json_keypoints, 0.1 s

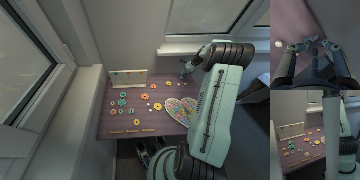R 483 -464 71, 30 -12 -95, 12 -98 16, 17, tips 0 -16 147, 14 8 146, -14 8 147. Base. Camera 53 184 632, 57 -21 -79, -35 -94 0
{"arm": {"points": [447.0, -449.4, 184.7, 480.6, -445.5, 68.1, 485.0, -481.5, 74.0], "thumb": [0.0, -16.4, 146.8], "index": [14.1, 8.0, 146.3], "middle": [-14.4, 8.2, 146.6]}, "base": [0.0, 0.0, 0.000]}

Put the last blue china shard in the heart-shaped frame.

{"arm": {"points": [447.4, -448.5, 175.8, 480.9, -444.8, 59.2, 485.3, -480.4, 65.0], "thumb": [0.0, -15.9, 146.1], "index": [14.1, 7.9, 146.4], "middle": [-14.5, 8.2, 146.6]}}
